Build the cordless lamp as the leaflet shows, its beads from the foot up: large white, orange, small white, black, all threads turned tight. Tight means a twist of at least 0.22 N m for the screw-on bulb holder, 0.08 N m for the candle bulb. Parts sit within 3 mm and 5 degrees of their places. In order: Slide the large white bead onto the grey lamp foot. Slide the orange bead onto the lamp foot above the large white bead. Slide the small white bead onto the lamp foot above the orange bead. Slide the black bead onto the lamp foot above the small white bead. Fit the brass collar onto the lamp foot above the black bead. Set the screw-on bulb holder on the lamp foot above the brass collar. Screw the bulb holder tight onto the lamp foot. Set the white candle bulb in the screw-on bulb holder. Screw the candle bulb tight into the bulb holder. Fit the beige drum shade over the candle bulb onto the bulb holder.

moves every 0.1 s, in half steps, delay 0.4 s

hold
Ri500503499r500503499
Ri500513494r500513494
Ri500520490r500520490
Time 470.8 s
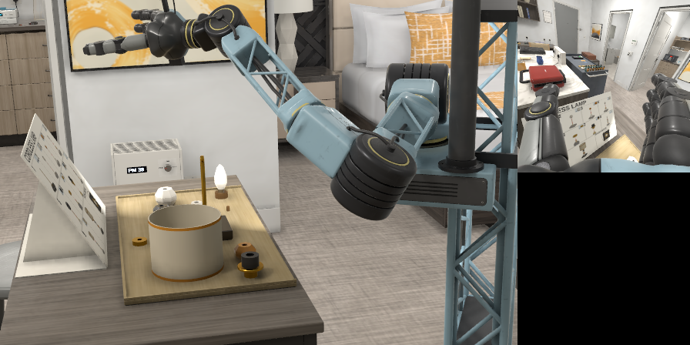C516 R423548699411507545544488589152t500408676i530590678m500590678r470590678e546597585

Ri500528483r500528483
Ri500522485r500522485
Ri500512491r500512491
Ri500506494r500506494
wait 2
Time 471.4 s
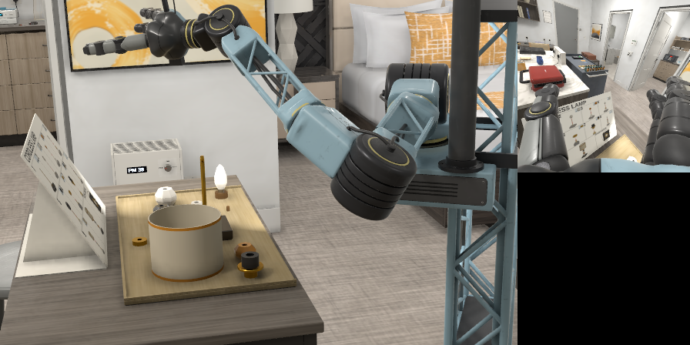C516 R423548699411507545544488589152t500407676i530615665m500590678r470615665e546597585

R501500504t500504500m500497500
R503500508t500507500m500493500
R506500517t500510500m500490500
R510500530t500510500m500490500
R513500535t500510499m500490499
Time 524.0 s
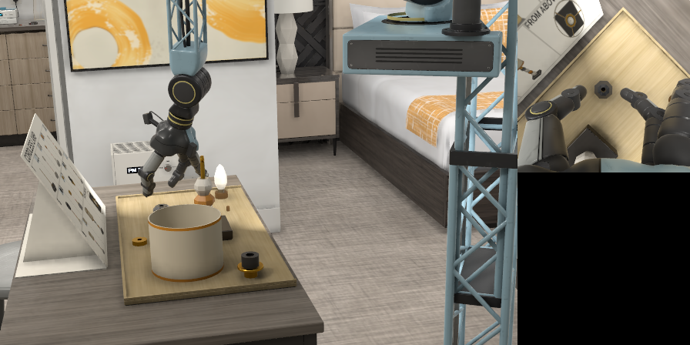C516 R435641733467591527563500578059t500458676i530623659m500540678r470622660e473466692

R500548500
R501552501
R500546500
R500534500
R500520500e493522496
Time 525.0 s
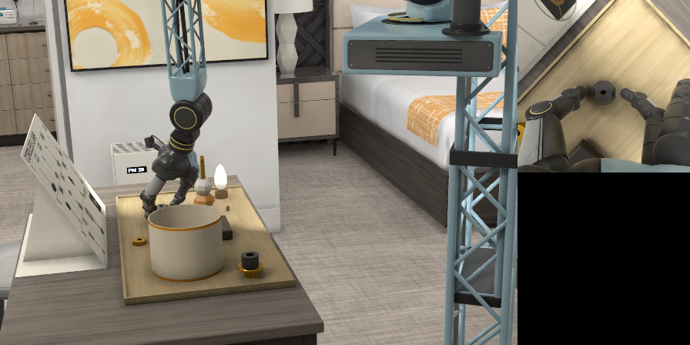C516 R435656734467591527563500578059t500458676i530623659m500540678r470622660e467480694

Rt500505500m500495500
Rm500495500
Rt500505500m500495500
Rt500505500m500495500
Rt500505500m500495500
Rt500505500m500495500
Rt500505500m500495500
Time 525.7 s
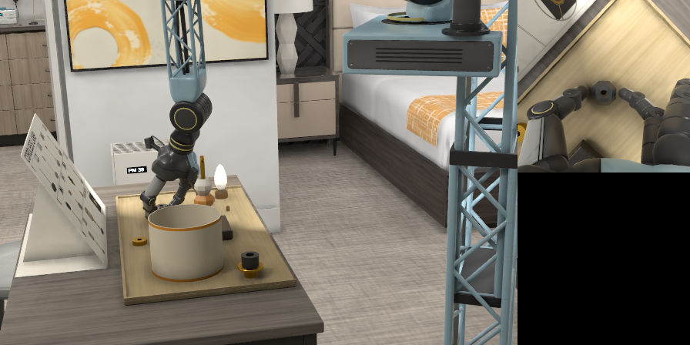C516 R435656734467591527563500578052t500461676i530622660m500536678r470621660e467480693

Rt500501500m500498500
Rt500503499i500502498m500494498r500502498
Rt500506498i500498502m500489497r500499501
Rt500508498i500494505m500487496r500494504
R500498500i500492506m500488497r500493506
R500494500t500508498i500491506m500487497r500492506
R501488501500498500500i500493505m500488497r500492505
R503484500500496500500i500492505r500492505
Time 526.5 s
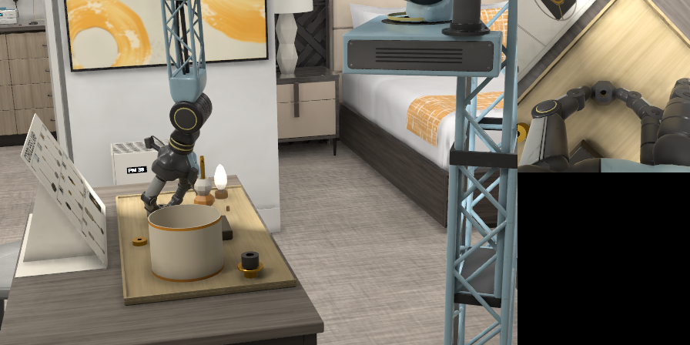C516 R435656734467591527563500578040t500467676i530620661m500530678r470619662e467480693

R507470493500490500500i500492505r500494504
R518452482500482500500r500492504
R528434472500478500500i500494503r500494503
R535420464499480499500
R537412460499484499500i500496502r500495502e545412486
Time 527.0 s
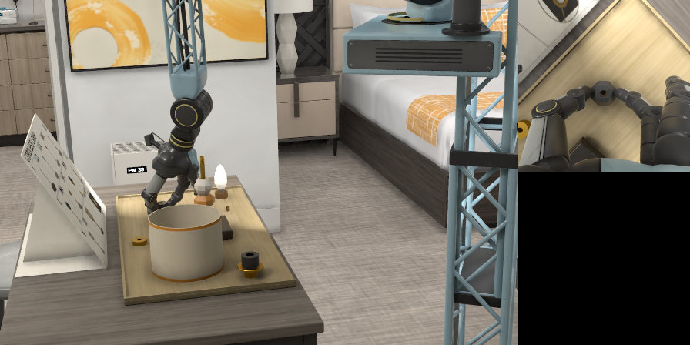C516 R435654734466591526561500579039t500467676i530608670m500530678r470607670e468478694

R538410459500486500500i500496502r500495502e552410479
R538410459500486500500e556410477
R538408459500486500500e562410480
R538408459499486499500i500497501r500498501e569410481
R538410459499486499500
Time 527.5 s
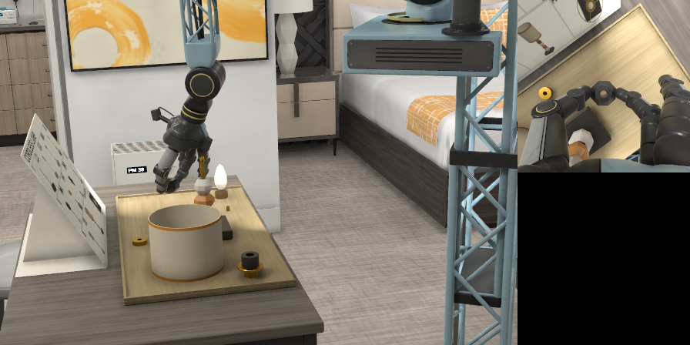C516 R443635725463591520547500588039t500467676i530600674m500530678r470598675e476461694

R534416463500482500500
R531428469500478500500
R523452477500480500500
R511480489499484499500
R503500494499490499500
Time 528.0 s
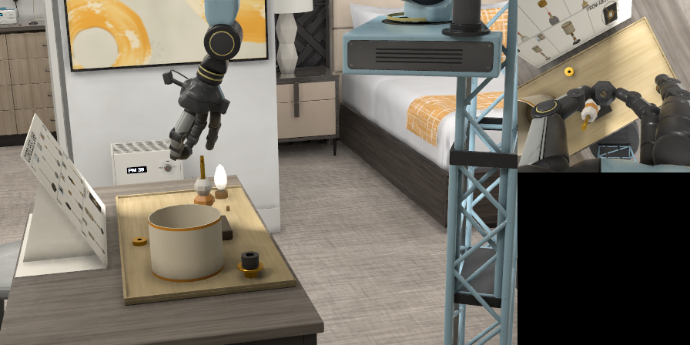C516 R453611714460591515535500594039t500467676i530595676m500530678r470595676e492437689

R499506499
R500504500500498500500
hold
hold
hold
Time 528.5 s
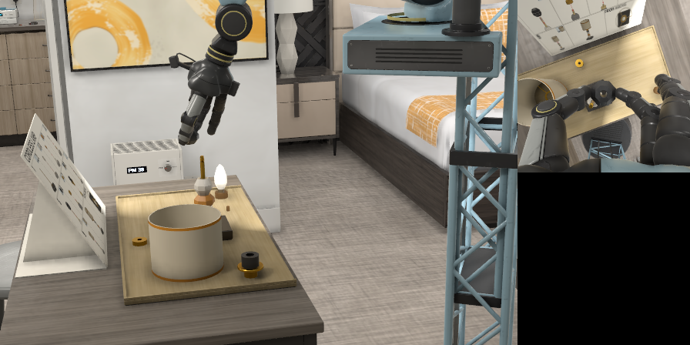C516 R456604710459591509522500598039t500467676i530595676m500530678r470594676e502427691

R503500497
R507500493
R514502486
R520502480
R525500474
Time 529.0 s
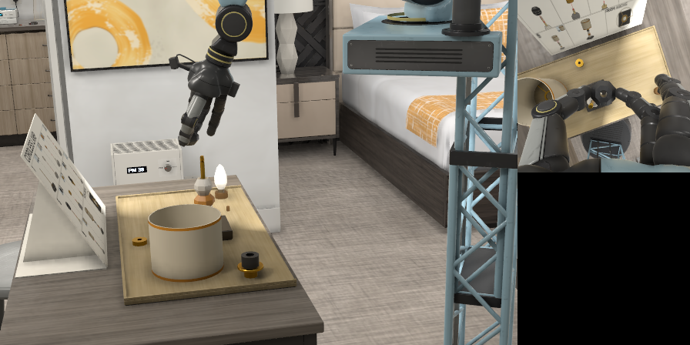C516 R456604710459591509521500598039t500467676i530595676m500530678r470594676e501428691

R528500472
R523506474
R518512482
R510516490
R503516497e486516489
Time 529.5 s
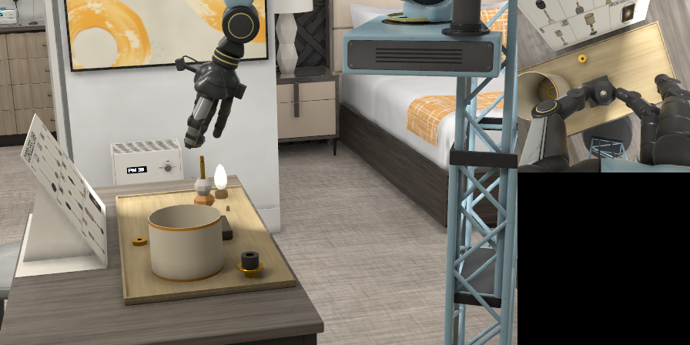C516 R461604705459591509521500598039t500467676i530595676m500530678r470594676e502428688

R500518500
R500520500
R500528500
R500534500
R501540501
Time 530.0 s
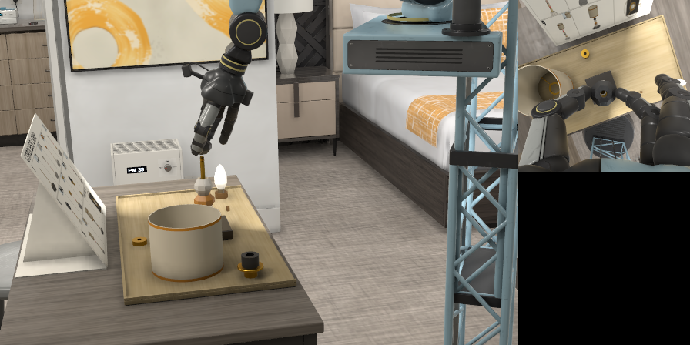C516 R464608702459591509521500598039t500467676i530595676m500530678r470594676e500430683

R501540501
R501536501
R500528500
R500518500
R500510500
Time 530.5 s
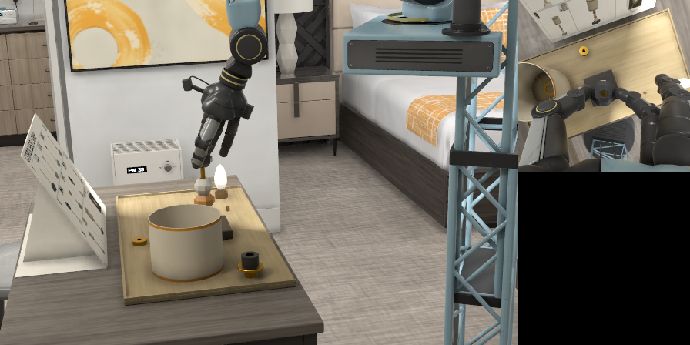C516 R464615701459591509521500598039t500467676i530595676m500530678r470594676e493438682

hold
hold
hold
Rt500505499i500501499m500491498r500502499
Rt500490505i500509495m500508504r500510495
